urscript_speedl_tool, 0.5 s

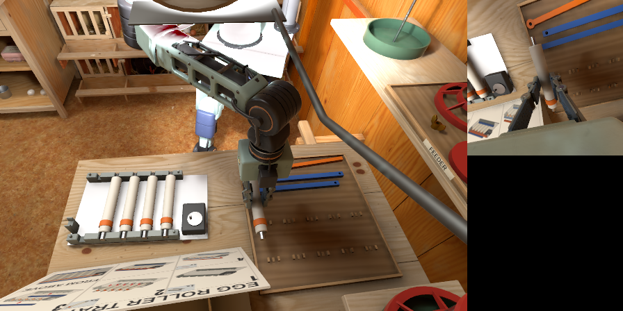R 75 568 324, 1 100 -1, 99 -1 11, 24. Base. Camera 662, 3 78 62, 100 -4 0

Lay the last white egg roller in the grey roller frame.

speedl(in_tool([0.049, -0.273, -0.001, 0.01, 0.00, 0.02]), a=5)
rq_move(219)
set_base([0.000, 0.000, 0.000])
